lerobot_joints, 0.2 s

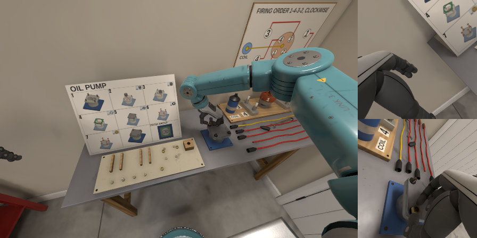R joints 110 26 -118 84 97 -104 171, 504 -256 62, 0 0 -100, -46 -89 0, 10, tips 17 29 107, 18 64 108, 7 43 67. L joints 50 111 -45 134 77 -46 40, 399 410 151, 0 0 -100, -100 0 0, 96, tips 15 12 123, 21 -106 124, 4 -106 125. Torso joints 253. Base. Head -14 44. Camera 170 -20 480, 69 -18 -70, -25 -97 0
{"right_j1.pos": 110.2, "right_j2.pos": 25.9, "right_j3.pos": -118.4, "right_j4.pos": 84.1, "right_j5.pos": 97.0, "right_j6.pos": -104.1, "right_j7.pos": 171.2, "right_grip.pos": 10, "right_thumb_x.pos": 17.0, "right_thumb_y.pos": 29.0, "right_thumb_z.pos": 106.7, "right_index_x.pos": 17.6, "right_index_y.pos": 63.9, "right_index_z.pos": 107.9, "right_middle_x.pos": 6.5, "right_middle_y.pos": 43.3, "right_middle_z.pos": 67.4, "left_j1.pos": 50.2, "left_j2.pos": 110.8, "left_j3.pos": -44.7, "left_j4.pos": 133.6, "left_j5.pos": 76.5, "left_j6.pos": -46.3, "left_j7.pos": 40.0, "left_grip.pos": 100, "left_thumb_x.pos": 15.2, "left_thumb_y.pos": 12.0, "left_thumb_z.pos": 123.1, "left_index_x.pos": 21.2, "left_index_y.pos": -105.7, "left_index_z.pos": 124.2, "left_middle_x.pos": 4.1, "left_middle_y.pos": -106.2, "left_middle_z.pos": 125.3, "t1.pos": 252.8, "forward.pos": 0.0, "left.pos": 0.0, "turn_left.pos": 0.0, "pan.pos": -14.2, "tilt.pos": 44.4}

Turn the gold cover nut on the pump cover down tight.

{"right_j1.pos": 113.6, "right_j2.pos": 29.4, "right_j3.pos": -121.2, "right_j4.pos": 97.7, "right_j5.pos": 84.6, "right_j6.pos": -98.6, "right_j7.pos": 157.6, "right_grip.pos": 10, "right_thumb_x.pos": 17.5, "right_thumb_y.pos": 29.9, "right_thumb_z.pos": 106.8, "right_index_x.pos": 17.2, "right_index_y.pos": 64.7, "right_index_z.pos": 107.9, "right_middle_x.pos": 6.5, "right_middle_y.pos": 43.4, "right_middle_z.pos": 72.8, "left_j1.pos": 50.2, "left_j2.pos": 110.8, "left_j3.pos": -44.8, "left_j4.pos": 133.7, "left_j5.pos": 76.4, "left_j6.pos": -46.3, "left_j7.pos": 40.1, "left_grip.pos": 100, "left_thumb_x.pos": 15.2, "left_thumb_y.pos": 12.0, "left_thumb_z.pos": 123.1, "left_index_x.pos": 21.2, "left_index_y.pos": -105.7, "left_index_z.pos": 124.2, "left_middle_x.pos": 4.1, "left_middle_y.pos": -106.2, "left_middle_z.pos": 125.3, "t1.pos": 253.3, "forward.pos": 0.1, "left.pos": 0.0, "turn_left.pos": 0.0, "pan.pos": -14.2, "tilt.pos": 44.4}
